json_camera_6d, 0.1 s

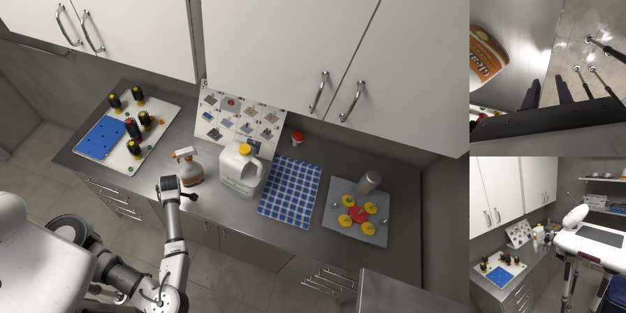R -251 191 1103, -13 42 90, 9 91 -41, 31. Base. Camera 1124, 3 -53 -85
{"arm": {"position": [-0.251, 0.191, 1.103], "rotation": [0.987, -0.024, 0.160, 0.089, 0.906, -0.414], "gripper": 0.031}, "base": [0.000, 0.000, 0.000]}

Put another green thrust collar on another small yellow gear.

{"arm": {"position": [-0.250, 0.192, 1.103], "rotation": [0.987, -0.023, 0.161, 0.089, 0.906, -0.413], "gripper": 0.031}, "base": [-0.027, 0.025, 0.051]}
